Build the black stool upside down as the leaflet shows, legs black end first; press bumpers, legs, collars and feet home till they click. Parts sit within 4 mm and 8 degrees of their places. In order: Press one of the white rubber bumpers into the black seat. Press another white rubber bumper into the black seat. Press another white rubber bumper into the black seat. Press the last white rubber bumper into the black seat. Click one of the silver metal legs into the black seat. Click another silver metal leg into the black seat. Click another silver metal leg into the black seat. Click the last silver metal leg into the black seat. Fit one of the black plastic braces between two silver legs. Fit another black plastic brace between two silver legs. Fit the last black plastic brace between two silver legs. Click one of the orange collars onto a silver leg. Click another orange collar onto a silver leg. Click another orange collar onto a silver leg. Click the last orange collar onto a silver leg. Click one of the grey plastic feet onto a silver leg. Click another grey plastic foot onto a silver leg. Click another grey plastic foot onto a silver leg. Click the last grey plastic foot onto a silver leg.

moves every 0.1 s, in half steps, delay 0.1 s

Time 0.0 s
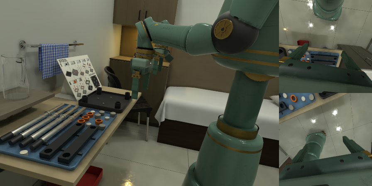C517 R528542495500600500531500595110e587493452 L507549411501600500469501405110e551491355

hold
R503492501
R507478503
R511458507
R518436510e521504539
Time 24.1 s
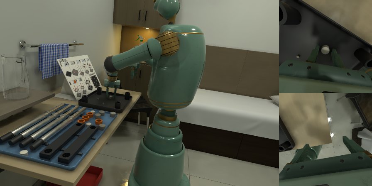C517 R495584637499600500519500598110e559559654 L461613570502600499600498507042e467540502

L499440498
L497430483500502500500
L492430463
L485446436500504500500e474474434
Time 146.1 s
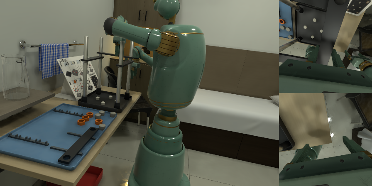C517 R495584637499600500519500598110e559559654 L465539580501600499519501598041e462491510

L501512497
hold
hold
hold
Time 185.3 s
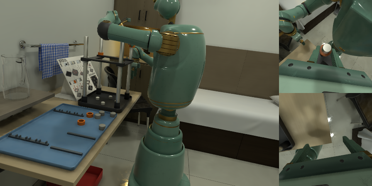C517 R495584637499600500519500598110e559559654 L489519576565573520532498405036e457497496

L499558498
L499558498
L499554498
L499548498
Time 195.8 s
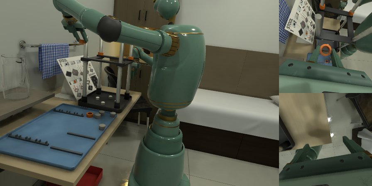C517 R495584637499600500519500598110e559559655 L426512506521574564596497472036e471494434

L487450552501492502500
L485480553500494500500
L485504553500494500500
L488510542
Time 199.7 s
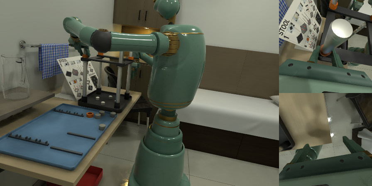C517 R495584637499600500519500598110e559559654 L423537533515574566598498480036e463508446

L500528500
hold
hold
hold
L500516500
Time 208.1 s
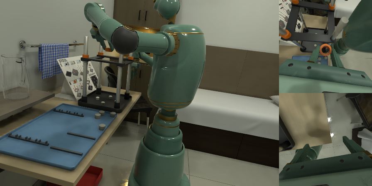C517 R495584637499600500519500598110e559559654 L463519505526574562593498463037e488502417

L529418522502508499500
L533448524502508499500
L537480527500508500500
L529500522500506500500
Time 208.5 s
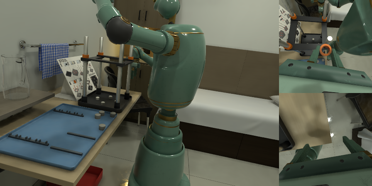C517 R495584637499600500519500598110e559559654 L469501510530574560591497458037e482496422

L518508515502504499500
L510506506
hold
hold
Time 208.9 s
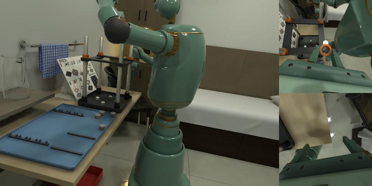C517 R495584637499600500519500598110e559559654 L474502514532574559589497455037e480496423

L501500502
hold
L504502507
L510504517
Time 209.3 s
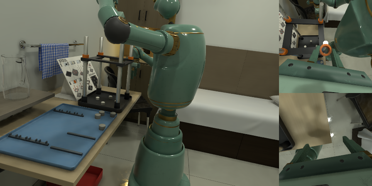C517 R495584637499600500519500598110e559559654 L474502514532574559589497455037e480496423

L515508529
L518512534498498501500
L514514527
L509512515
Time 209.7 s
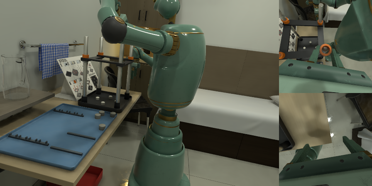C517 R495584637499600500519500598110e559559654 L477505520532575558590496456037e477496426

L504514507
L501514502
L500510500
L500506500
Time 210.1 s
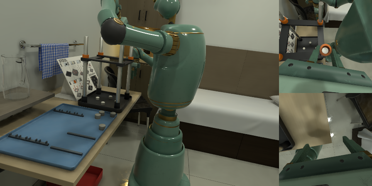C517 R495584637499600500519500598110e559559654 L478508522532575559590497456037e476498427

L500504500
hold
hold
hold
L502512499
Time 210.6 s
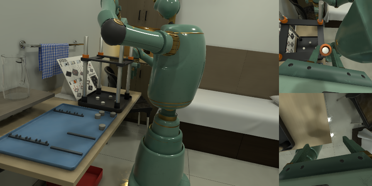C517 R495584637499600500519500598110e559559654 L478508522532575558590497456037e476498427

L502528499
L500544500
L500554500
L500558500
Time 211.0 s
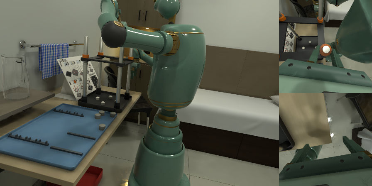C517 R495584637499600500519500598110e559559654 L478514522532575558590496456037e477501426

L500558500e512516488
L502558499
L500558500
L500554500
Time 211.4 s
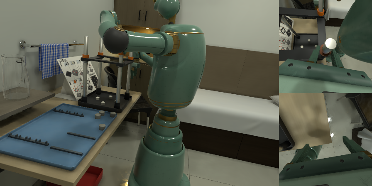C517 R495584637499600500519500598110e559559654 L478527522532574559590496456037e480505423

L500548500
L500536500
L500526500
L500524500498500501500
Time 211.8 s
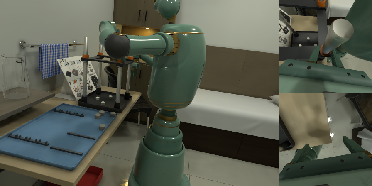C517 R495584637499600500519500598110e559559654 L478537522532574559590497456037e482509422

L500528500
hold
hold
hold
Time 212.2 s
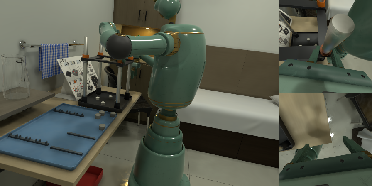C517 R495584637499600500519500598110e559559654 L478538522532573561590498456037e482510421

L500514500
L500504500
L500498500
L500494500
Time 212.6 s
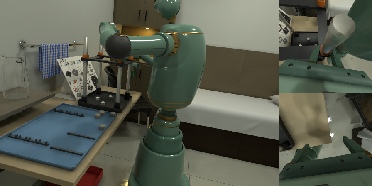C517 R495584637499600500519500598110e559559654 L478538522532574560590497456037e482510421

L500492500
hold
hold
L500496500
L500500500500500500517
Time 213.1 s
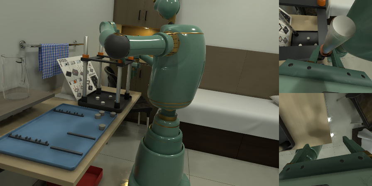C517 R495584637499600500519500598110e559559654 L478538522532575559590497456037e481510422

hold
hold
hold
hold
L500494496
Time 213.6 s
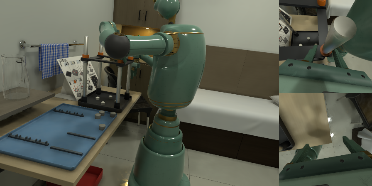C517 R495584637499600500519500598110e559559654 L478538522532575559590497456054e481510422

L496484489
L490468476
L483458464500500500493
L476470456
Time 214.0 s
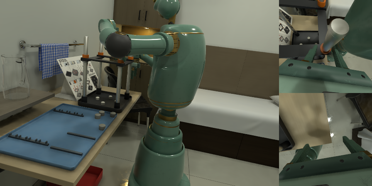C517 R495584637499600500519500598110e559559654 L477534519531575559590497456054e483508420

L471492455500502500500
L472536465
L476576475498504501500
L479598480
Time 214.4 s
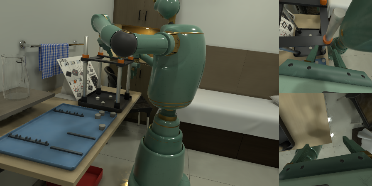C517 R495584637499600500519500598110e559559654 L471534510532574559589497455047e488507416

L481604483498502501500
L482606485498502501500e503522501
L482606485498502501500
L482604485497502502500
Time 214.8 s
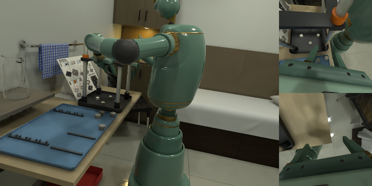C517 R495584637499600500519500598110e559559654 L467556506533575558588497453047e490513416

L482606485497504502500
L484606484
L482606485499502503500
L482600485499502503500
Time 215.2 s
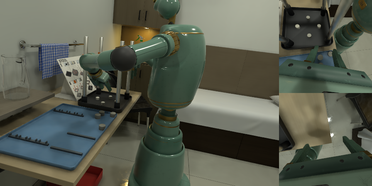C517 R495584637499600500519500598110e559559654 L463580503535575556587497451047e488521418

L485590486
L489566490498500501500
L494540494
L498518497
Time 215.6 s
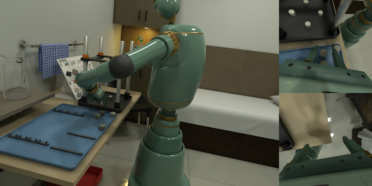C517 R495584637499600500519500598110e559559654 L460599500535575556586497450047e486528423

hold
hold
hold
hold
L498508501
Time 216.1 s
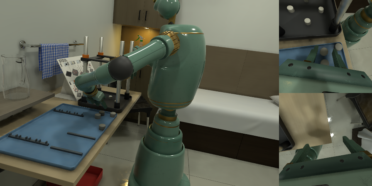C517 R495584637499600500519500598110e559559654 L459602499534576555586498450047e486529423

L498520501
L500528500
L502532499
L503532501
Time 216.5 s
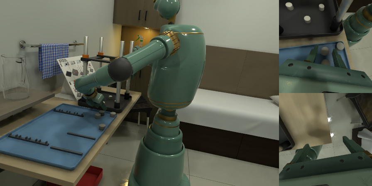C517 R495584637499600500519500598110e559559654 L459606499534576555586498450047e486531424

L501528502
L500522500
L502514499
L502506499
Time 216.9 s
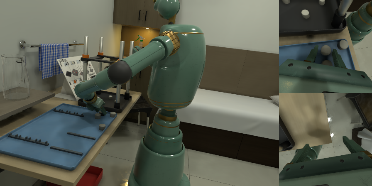C517 R495584637499600500519500598110e559559654 L459612500534576556586498450047e485534427

hold
L500500500
L500500500500500500460
L500500500500500500460
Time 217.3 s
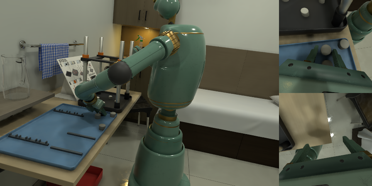C517 R495584637499600500519500598110e559559654 L459613499534576555587498450047e485535427

L502498499500500500460
hold
hold
L500500500
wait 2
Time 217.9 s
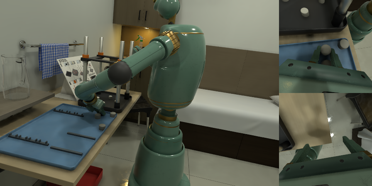C517 R495584637499600500519500598110e559559654 L459613499534576555586498450031e485535427

L500488500
L500476500
L498458501
L499442503
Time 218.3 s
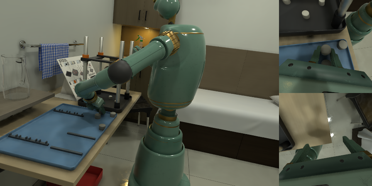C517 R495584637499600500519500598110e559559654 L459609499534576555587498450031e486534426

L498426504e500462484
L498414508500498500500e500458484
L496404512500496500500
L496400516502494499500
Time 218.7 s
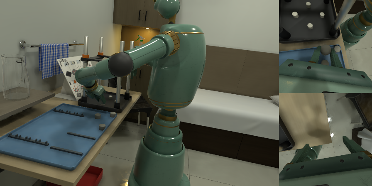C517 R495584637499600500519500598110e559559654 L458592501533576555587498451031e486526422

L496396516502494499500
L494394517500494500500
L494394517500494500500
L496394516502494499500
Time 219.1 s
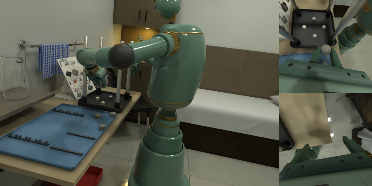C517 R495584637499600500519500598110e559559654 L457569505530577557589498455031e486518419

L497394518502494499500
L497394518502494499500
L496396516502494499500
L496396516502496499500
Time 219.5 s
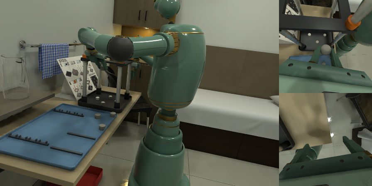C517 R495584637499600500519500598110e559559654 L456546508527576559592498460031e485511419

L497394518500496500500e476462519
L495394519500494500500e478460518
L497394518502494499500e477460523
L497396518502494499500
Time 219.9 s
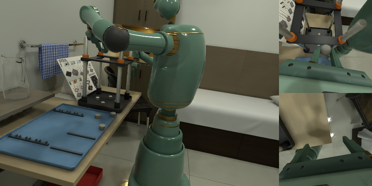C517 R495584637499600500519500598110e559559654 L454523512525576559593498464031e480504423

L493402520500494500500
L491410528500494500500
L486436548500494500500
L480462568500494500500
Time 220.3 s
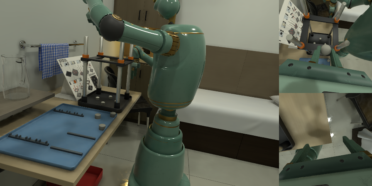C517 R495584637499600500519500598110e559559654 L452502518522577560595498468031e474495430

L474486585503494501500
L470502597503494501500
L467508601501494502500
L467508601501494502500
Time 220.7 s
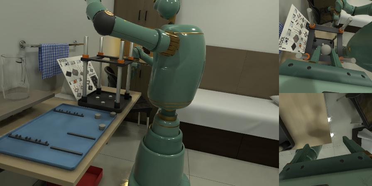C517 R495584637499600500519500598110e559559654 L446500537520577561596497472031e465490445

L470508602501494502500
L468508603501494502500
L469508600501492502500
L468508596
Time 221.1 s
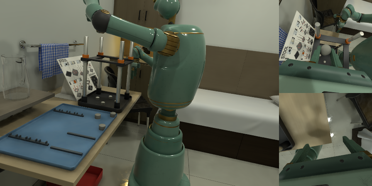C517 R495584637499600500519500598110e559559654 L438501559518577561597497475031e459488465

L472508586503494501500
L477508572
L485506549501496502500
L489502528
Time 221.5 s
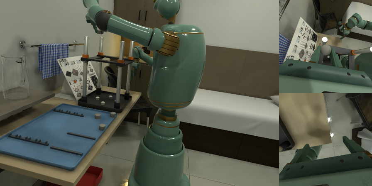C517 R495584637499600500519500598110e559559654 L432502577516577562598497479031e457486484

L494502510
L499502503
L500500500
hold
hold
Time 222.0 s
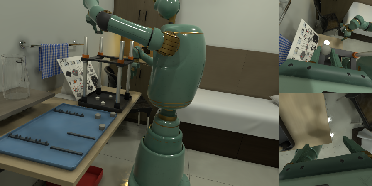C517 R495584637499600500519500598110e559559654 L431503579515577563598498480031e458486488

hold
L504502507
L506504518
L508506530500498500500
L513510537
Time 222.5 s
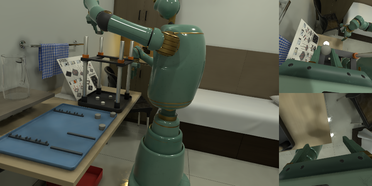C517 R495584637499600500519500598110e559559654 L431503581515577562598498480031e458486489

L511512531
L506512518
L502512508
L501512502
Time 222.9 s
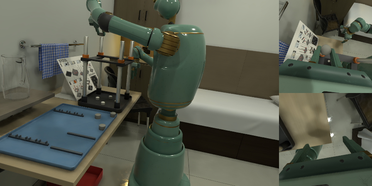C517 R495584637499600500519500598110e559559654 L433506588514577562598498480031e458487494

L502510499
L501506497
L500504500
hold
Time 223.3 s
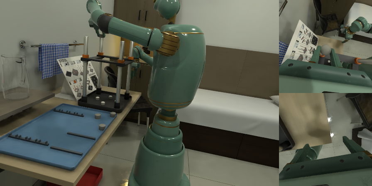C517 R495584637499600500519500598110e559559654 L433508588514577563598498481031e458489494

L502500499
hold
hold
L500504500
L500510500
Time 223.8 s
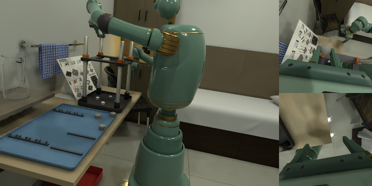C517 R495584637499600500519500598110e559559654 L433509588514577563598498480031e458489493

L502516499
L502518499
L500516500
L500520500
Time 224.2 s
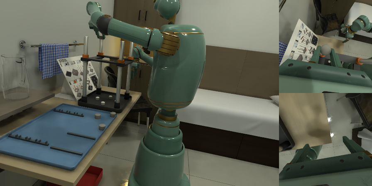C517 R495584637499600500519500598110e559559654 L434511588514576563598498480031e458491493

hold
hold
L498510501
L500502500
L500498500
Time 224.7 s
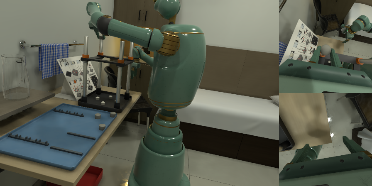C517 R495584637499600500519500598110e559559654 L434511588514576563598498480031e457491492

L500492500
hold
hold
L500496500
L500498500500500500518
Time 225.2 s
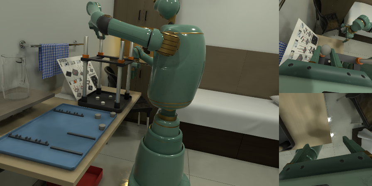C517 R495584637499600500519500598110e559559654 L433511588514577562598498480031e458490493

L500500500
hold
L502500499
L502498499
L501490497
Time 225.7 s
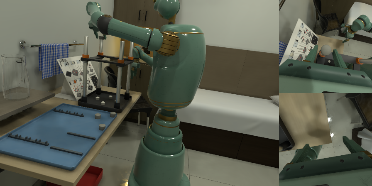C517 R495584637499600500519500598110e559559654 L433511588514577562598498480049e458490493

L501480495
L501464486
L501450474
L505452450498504501500
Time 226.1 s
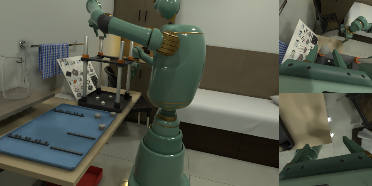C517 R495584637499600500519500598110e559559654 L433507586514577562598498481049e458488493

L513464427498508501500
L517480408498510501500
L522494396496512500500
L524500392496514500500
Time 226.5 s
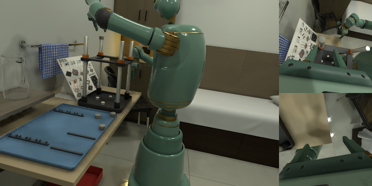C517 R495584637499600500519500598110e559559654 L436499572516578561597499476049e458484480

L526500391496514500500
L525500390496514500500
L525502390496516500497
L524510395495516499500
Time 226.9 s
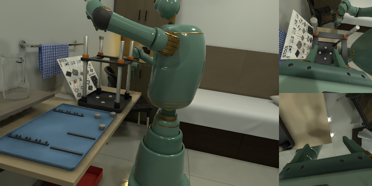C517 R495584637499600500519500598110e559559654 L441499548521579557594499467049e460485459

L523522402493514500500
L520546420494514501500
L514570438496514500500
L510590450496514500500
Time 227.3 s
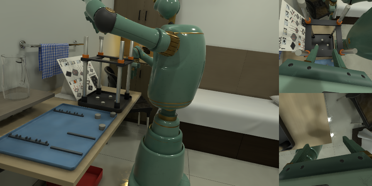C517 R495584637499600500519500598110e559559654 L447504527526581553590499457046e466489443

R500500500 L508600455494514501500
L509602457495514503500
L510602459497514502500
L508604458497514502500
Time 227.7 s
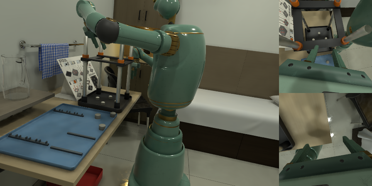C517 R495584637499600500519500598110e559559654 L449525517531583547585498448046e471499434

L508602458495514503500
L509600457495512503500
L510602459497512502500
L509600460497514502500
